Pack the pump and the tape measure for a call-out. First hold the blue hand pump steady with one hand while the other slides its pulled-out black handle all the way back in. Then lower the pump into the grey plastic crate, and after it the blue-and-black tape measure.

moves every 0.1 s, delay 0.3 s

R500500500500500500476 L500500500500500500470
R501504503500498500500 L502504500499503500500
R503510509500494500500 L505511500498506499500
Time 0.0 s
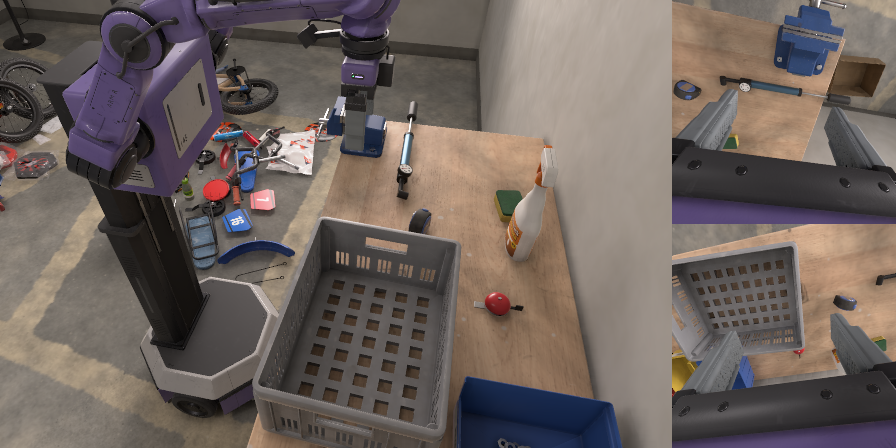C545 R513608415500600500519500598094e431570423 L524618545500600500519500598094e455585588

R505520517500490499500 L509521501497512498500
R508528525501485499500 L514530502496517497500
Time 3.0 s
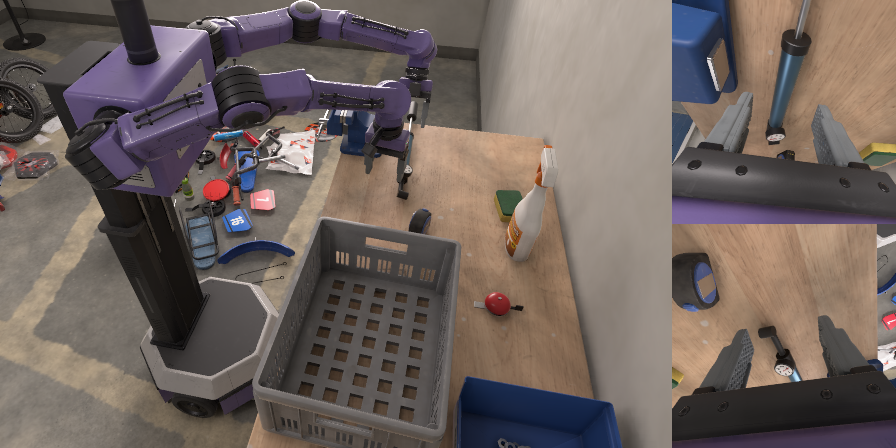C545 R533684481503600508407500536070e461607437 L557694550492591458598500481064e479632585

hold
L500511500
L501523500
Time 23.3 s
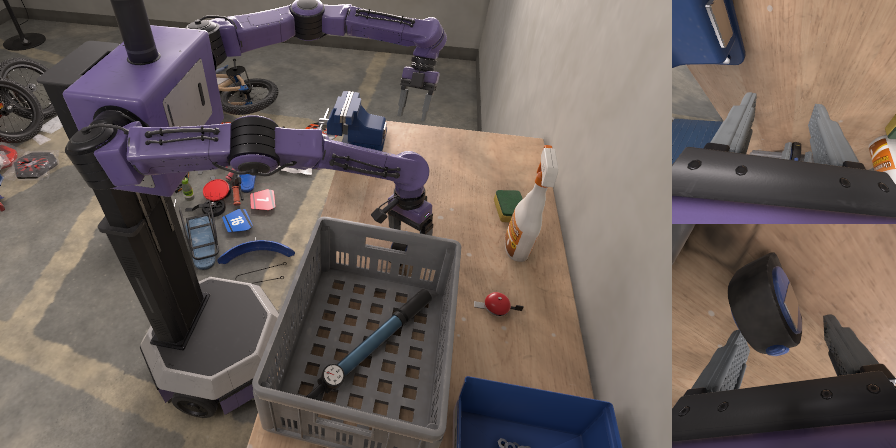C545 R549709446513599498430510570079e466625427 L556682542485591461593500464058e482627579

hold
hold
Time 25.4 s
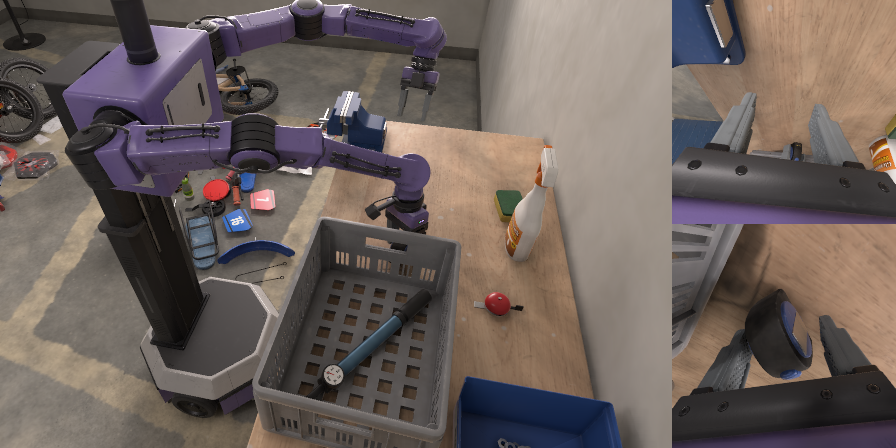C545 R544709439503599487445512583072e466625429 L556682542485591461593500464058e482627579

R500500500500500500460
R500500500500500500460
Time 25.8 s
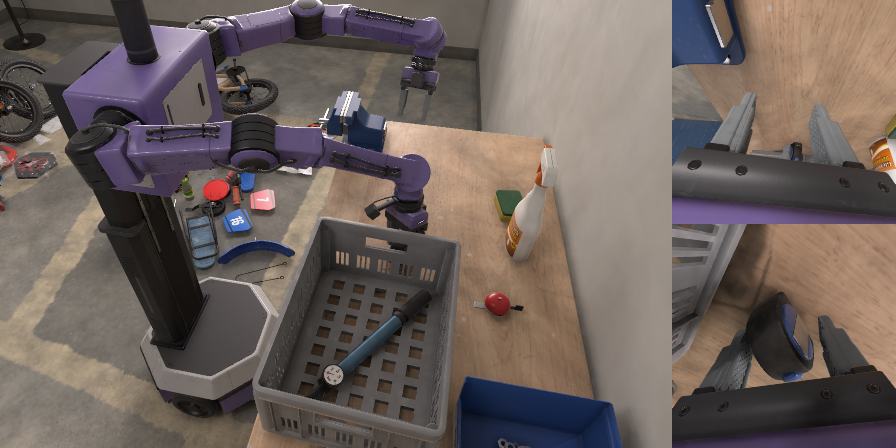C545 R544709439502599487446512583054e466625429 L556682542485591461593500464058e482627579

R500501500500500500490
R500501500500500500490
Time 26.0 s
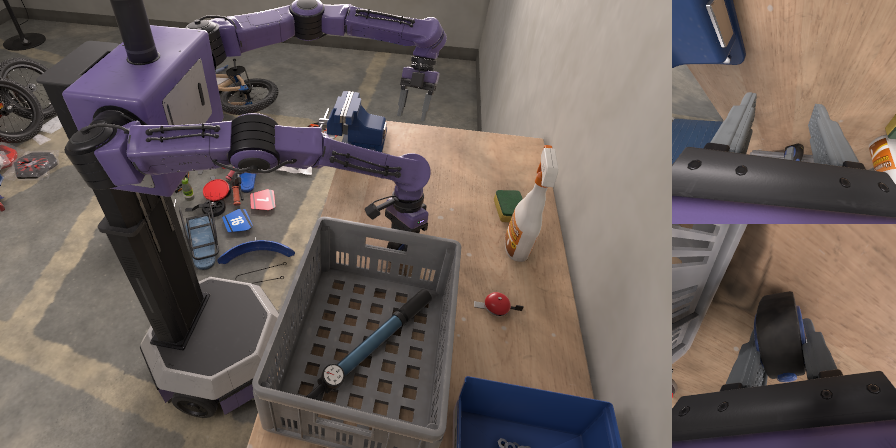C545 R544709439502599487446512583036e466625429 L556682542485591461593500464058e482627579

hold
hold
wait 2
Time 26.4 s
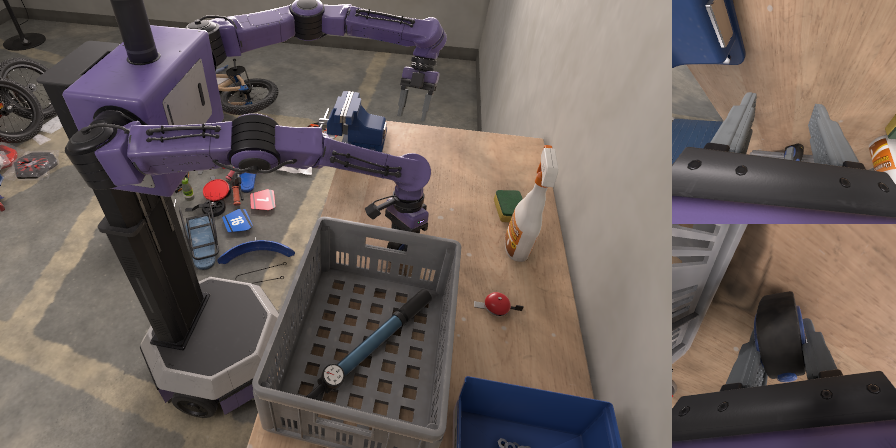C545 R544709439502599486445512583036e466625429 L556682542485591461593500464058e482627579

hold
R498487501501500500500
R496472501
R494451502502500500500
R491435503502500501500e489452495
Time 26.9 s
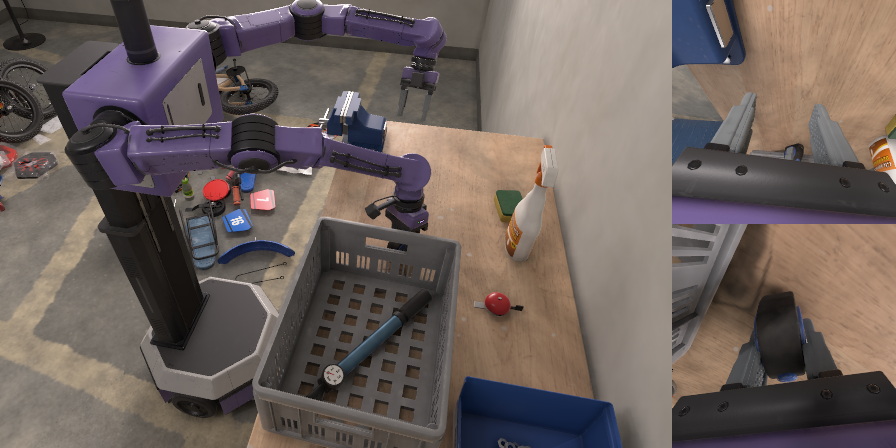C545 R544709439502599487445512583036e466625429 L556682542485591461593500464058e482627579

R488426504502500502500
R488422505502500502500
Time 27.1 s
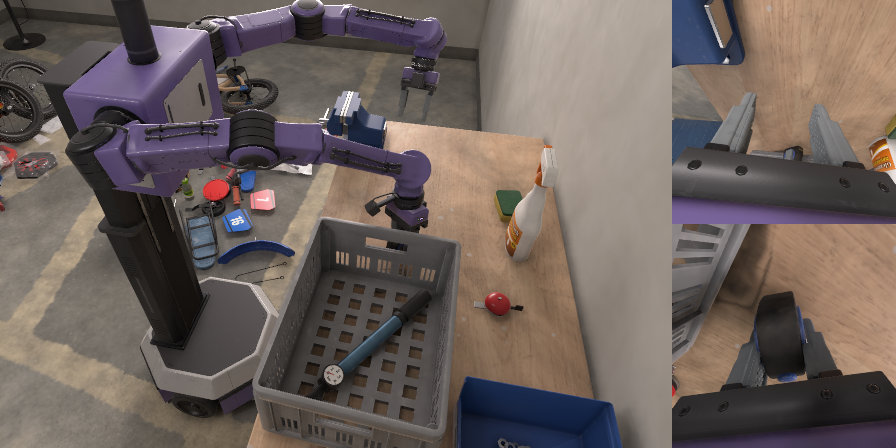C545 R543705439502599487445512583036e465623428 L557682542485591461593500464058e482627579

R487422502502500502500
R486424498503500502500
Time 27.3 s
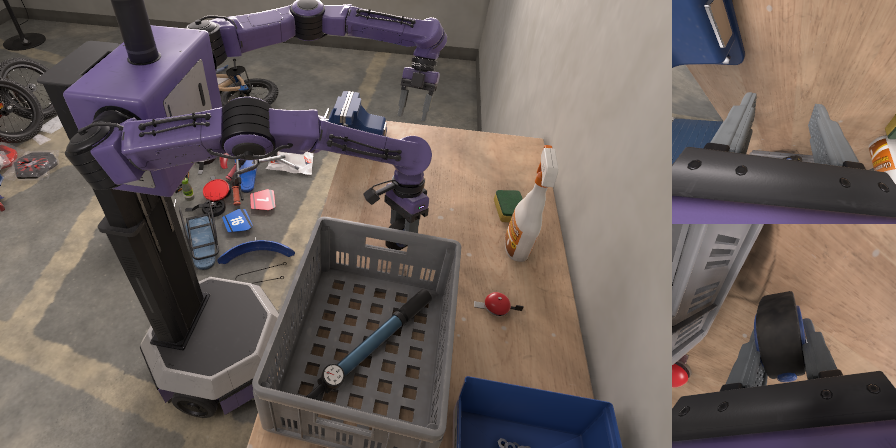C545 R542695439502599488445511583036e464615427 L556682541485591461593500464058e482627579

R481431484503500502500
R476441469503500503500
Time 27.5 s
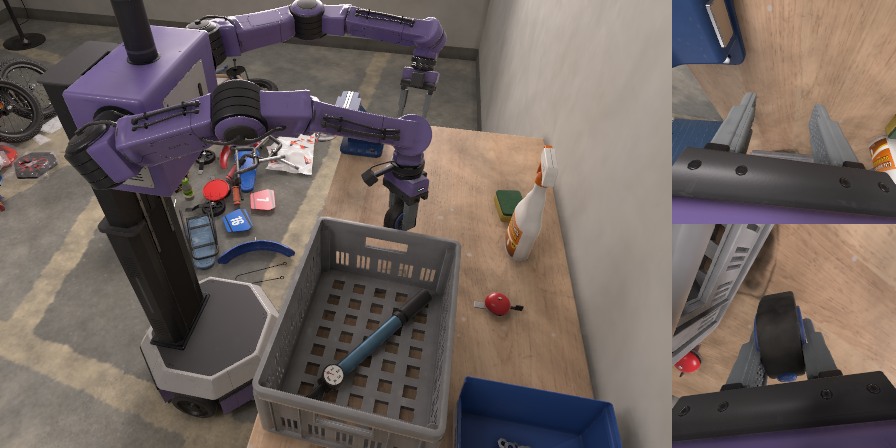C545 R540683440501599489445509583036e462608426 L556682542485591461593500464058e482627579

R471458451503501502500
R469474440503501502500e471470461
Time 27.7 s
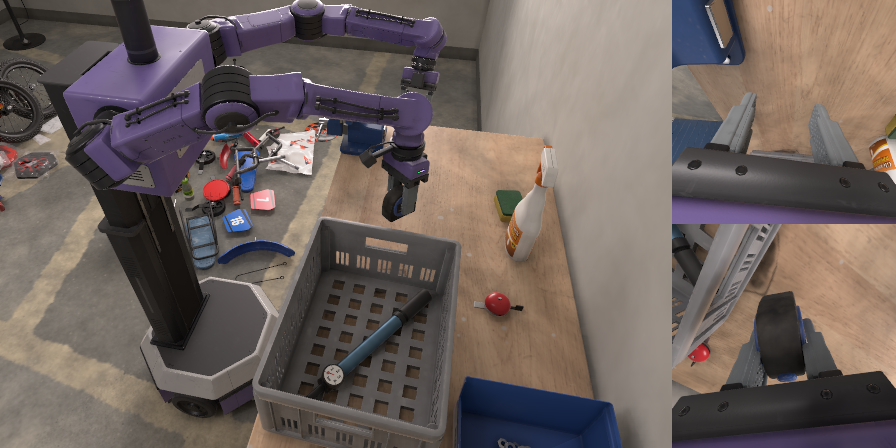C545 R538671440500600491445508583036e459601425 L556682542485591461593500464058e482627579

R468488432503500502500e471476458
R469496430503500502500
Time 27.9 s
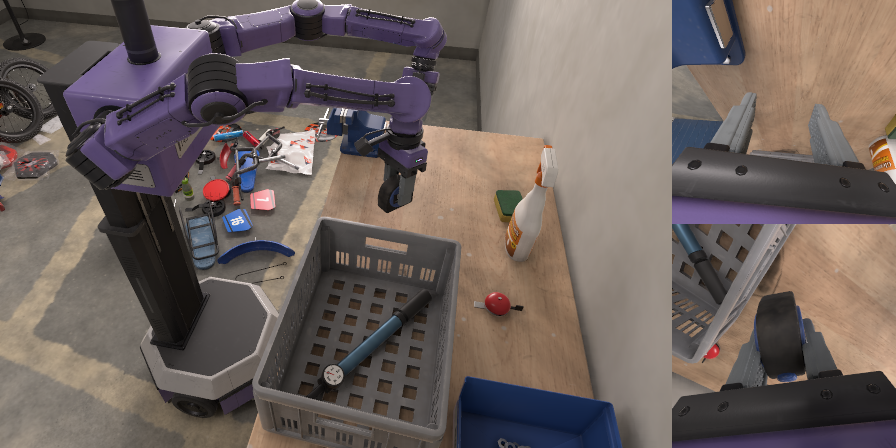C545 R534662435499600492445506583036e455594422 L556682542485591461593500464058e482627579

R470507433502500502500
R473520440502500502500
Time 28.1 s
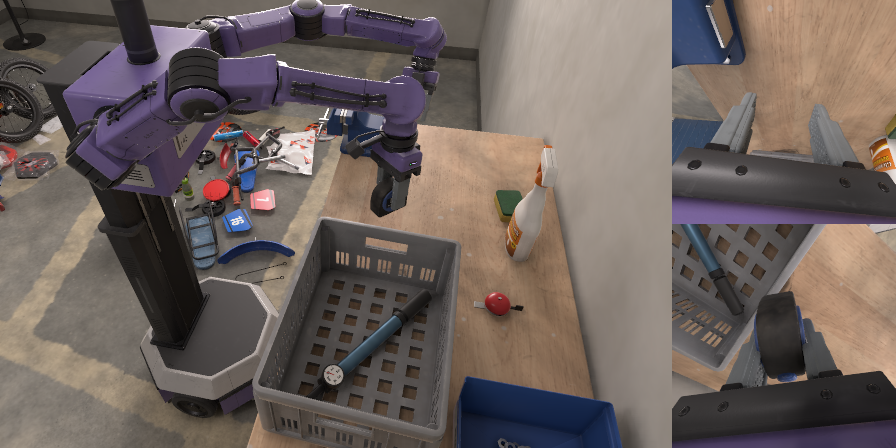C545 R530658425498600494445504584036e450589416 L556682542485591461593500464058e482627579

R480540457
R488557475
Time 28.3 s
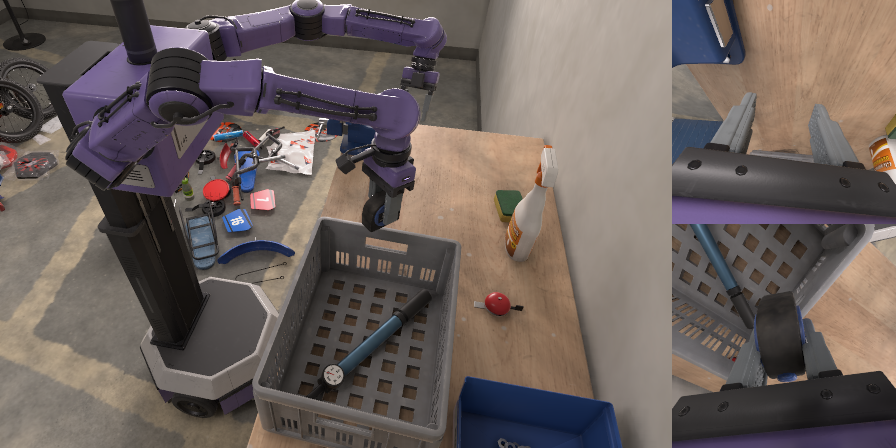C545 R525658414497600496445502584036e446586409 L556682541485591461593500464058e482627579

R495570490
R499574498
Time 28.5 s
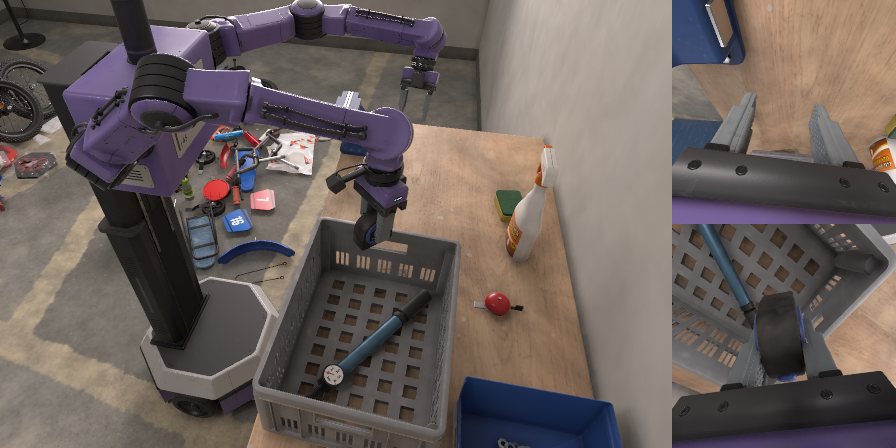C545 R521661405496600497445501584036e442585402 L556682541485591461593500464058e482627579

R500574500
R499570501
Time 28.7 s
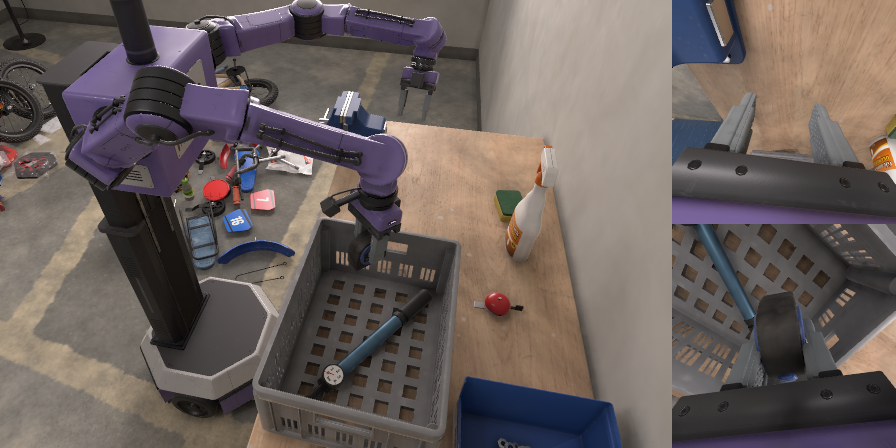C545 R519671401496600497445500584036e442587398 L556682541485591461593500464058e482627579

R499559500
R499546500e514522501
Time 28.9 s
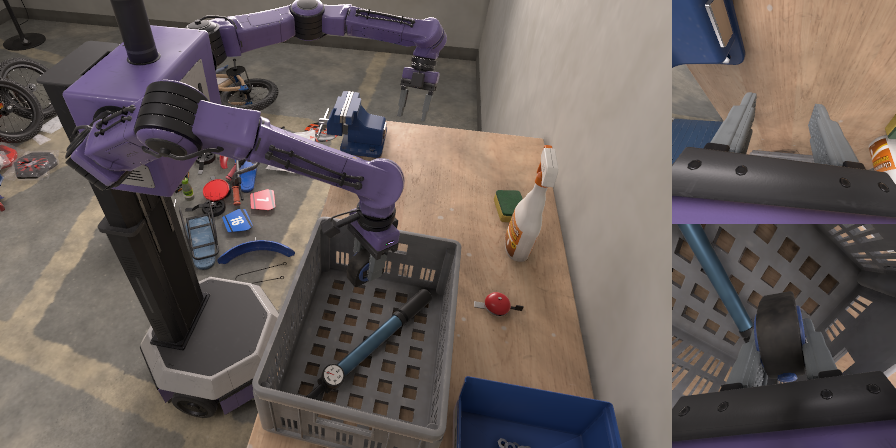C545 R519683400495600497445500584036e445592396 L556682542485591461593500464058e482627579

R500533500
R500523501
